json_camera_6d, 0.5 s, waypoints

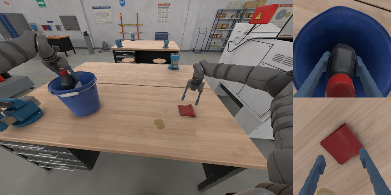R 325 23 736, 0 79 61, 82 35 -45, 85. L -505 -128 652, -10 44 89, 99 0 11, 57. Camera 580, 0 -79 -62
{"right": {"position": [0.325, 0.023, 0.736], "rotation": [0.570, -0.503, 0.649, 0.822, 0.351, -0.449], "gripper": 0.085}, "left": {"position": [-0.505, -0.128, 0.652], "rotation": [-0.047, -0.897, 0.440, 0.994, 0.000, 0.106], "gripper": 0.057}}

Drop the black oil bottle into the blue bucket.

{"right": {"position": [0.325, 0.023, 0.736], "rotation": [0.570, -0.503, 0.650, 0.822, 0.351, -0.449], "gripper": 0.085}, "left": {"position": [-0.507, -0.050, 0.722], "rotation": [-0.056, -0.868, 0.494, 0.996, -0.012, 0.092], "gripper": 0.047}}
